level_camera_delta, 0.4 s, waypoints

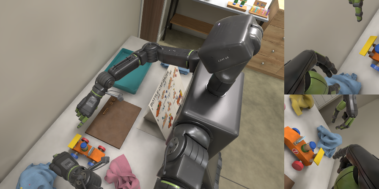R -197 787 453, -40 92 -1, -31 -15 -94, 63, tips 15 -6 124, 15 100 125, 6 44 74, -10 41 66, -22 39 60. L -242 787 224, -41 91 4, 65 32 -68, 20, tips 15 -29 125, 24 -64 125, 6 -64 126, -10 -40 66, -22 -39 59. Base. Camera 963, 8 78 62, 99 -11 0

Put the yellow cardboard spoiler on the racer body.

R513499528494496501501t500499500i500500500m500500499r500499500l500500500 L500500499500500500501t500501500i500500500m500500500r500500500l500500499 B500500500
